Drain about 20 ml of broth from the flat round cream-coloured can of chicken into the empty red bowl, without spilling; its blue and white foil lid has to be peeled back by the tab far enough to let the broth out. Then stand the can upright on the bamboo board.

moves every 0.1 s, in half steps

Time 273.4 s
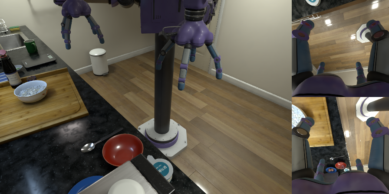C535 R421582488500600500594500466195t500390679i609500679m500609679r391500679 L538588409500600500406500534195t500610679i610500679m500390679r390500679

hold
Li503500499r497500499
Li513500495r487500495
Li523500489r477500489
Li529500483r471500483
Li523500484r477500484
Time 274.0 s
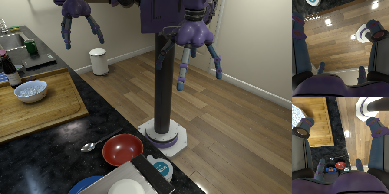C535 R421582488500600500594500466195t500390679i609500679m500609679r391500679 L538588409500600500406500534195t500610679i636500666m500390679r364500666

hold
Li507500494r493500494
hold
Rt500501500i499500500m500499500r501500500 Lt500499500m500501500
R498504487497492497500t500512500i488500500m500488500r512500500 L512504489497492503500t500488500m500512500
R495512466493480489500 L532512471492480510500m500512500
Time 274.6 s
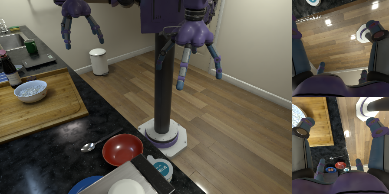C535 R421583487501600499595499468192t500394679i606500679m500606679r394500679 L538588408499600499405500532193t500606679i646500657m500394679r354500657

R491518448489470483500t500510500i489500500m500489500r511500500 L550520454486468514500t500489500m500511500
R491522435484464479500t500506499i490500499m500490499r510500499 L557524446482462515500t500494500m500511500
R491524431480462478500t500505500i489500500m500489500r511500500 L554524443478458513500t500495500m500511500
R489526430478464479500t500505500i489500500m500489500r511500500 L550524443474458512500t500495500m500511500
R491526431474466478500t500507500i495500500m500495500r505500500 L545526444473458510500t500494500m500511500
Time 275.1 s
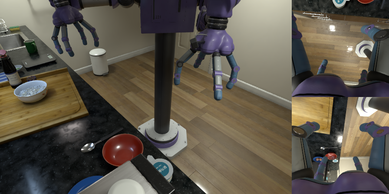C535 R419589471521597489598479500160t500407679i587500679m500587679r413500679 L552593394491598481400490500160t500592679i646500657m500413679r354500657

R491524431471468479500t500508500i496500500m500496500r504500500 L541526445473458510500t500493500m500511500
R491524429467470480500t500509500i496500500m500496500r504500500 L539524444471458509500t500492500m500511500
R494526428465470479500t500499500i496500500m500496500r504500500 L537524445471460509500t500492500m500511500
R495526430463472478500t500507501i482500500m500482500r518500500 L533526450469460508500t500492500m500512500
R495526430461476480500t500502500i498500500m500498500r502500500 L530526451469460510500t500492500m500512500
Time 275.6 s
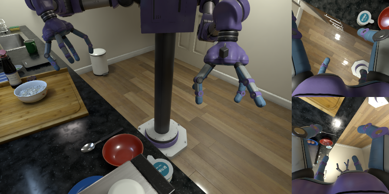C535 R418595455542587474589467533147t500415679i582500679m500582679r418500679 L561599380494591458407480469135t500582679i646500657m500427679r354500657

R496526435458480481500t500504500 L528526452469460510500t500492500m500512500
R499526438456482480500 L527524454466462511500t500492500m500512500
R499528438455486482500 L525524458466464511500t500491500m500512500
R501528439455488482500 L525526460464464513500t500489500m500512500
R504528442453492483500i501500500m500501500r499500500 L524524462461466514500t500488500m500513500
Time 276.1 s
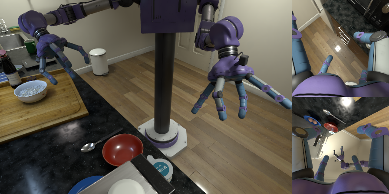C535 R418602437563562453573472562141t500419679i580500679m500580679r420500679 L569605366505573432428456447101t500567679i646500657m500447679r354500657

R505528444450496484500 L521526465461468514500t500488500m500513500
R508528448452500487500 L521524469459472513500t500487500m500506500
R510526448452504487500 L520526473457474514500t500487500m500506500
R514526450452508487500 L521526476454480516500t500487500
R516528450453514488500 L521524482452486515500t500497499m500505499
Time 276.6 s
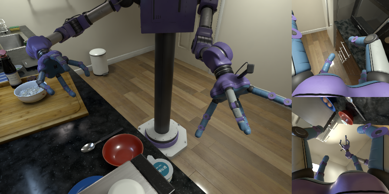C535 R420607422569528434570493571142t500419679i580500679m500580679r420500679 L576611357516546413449428452068t500547679i646500657m500459679r354500657

R520528450453518490500 L521524488451494512500t500491496i496500503m500515494r504500503
R524526449454522492500 L519522494450500510500t500496499i499500500m500504499r501500500
R530524447458526493500 L519522500451510506500t500490497i496500504m500510496r504500504
R535522444462532495500 L520520509452520498500t500488496i493500505m500513494r507500505
R535518449469532497500 L518516515460524492500t500501502i502500498m500493503r498500498
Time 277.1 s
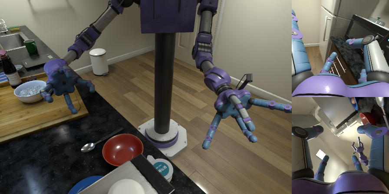C535 R426613408555494417583514554142t500419679i580500679m500580679r420500679 L581615356511507401455411488043t500535675i643500660m500472674r357500660

R532514458479528499500 L509512516472522490500i503500497r497500497
R528510463485526499500 L505506515479520488500t500507504
R527508465485524499500 L505508515482518485500m500494501
R533508461489528500500 L512506519482520485500i503500497r497500497
R541510455493534502500 L510504525479524486500i505500496r495500496
